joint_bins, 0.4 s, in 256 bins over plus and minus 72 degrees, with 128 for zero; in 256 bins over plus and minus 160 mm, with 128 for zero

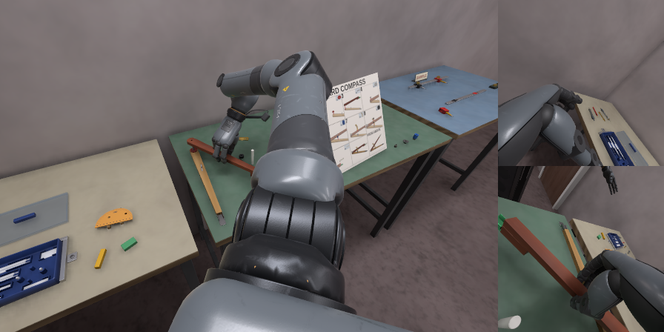R joints 0 103 -37 59 161 -79 -130, 321 -671 62, 17 -5 -98, 29 96 0, 19, tips 17 30 123, 25 65 125, 6 65 124, -14 43 56. L joints -29 25 8 143 -136 40 -110, 448 151 197, 53 -80 -30, -82 -57 7, 96, tips 17 13 122, 29 -106 123, 6 -107 125, -18 -107 121. Torso joints 619. Base. Head -74 42. Camera 73 -81 581, 20 -72 -66, -96 -27 0

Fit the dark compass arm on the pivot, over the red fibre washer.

129 127 128 127 127 128 128 11 128 128 128 128 128 128 128 128 128 128 128 128 128 128 128 128 128 128 128 255 128 128 128 128 128 128 128 128 128 128 128 128 128 128 128 128 128 128
